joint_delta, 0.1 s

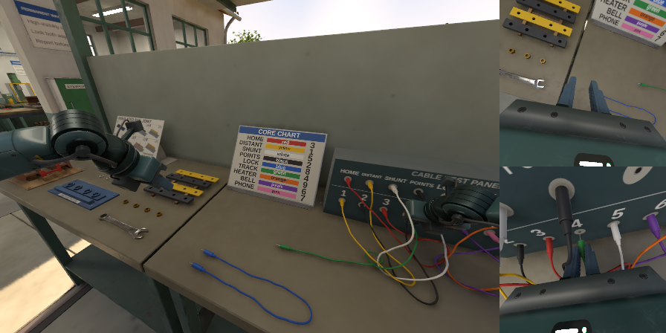R joints 109 66 -122 95 -119 50 60, 585 -434 85, 62 -19 -76, -28 -96 1, 10. L joints 114 72 -94 122 -98 73 42, 478 280 226, 60 -11 -79, -18 -98 0, 26. Torso joints 385. Base. Camera 121 11 465, 90 11 -43, 12 -99 0

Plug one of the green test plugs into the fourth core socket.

R496493502487507495493490
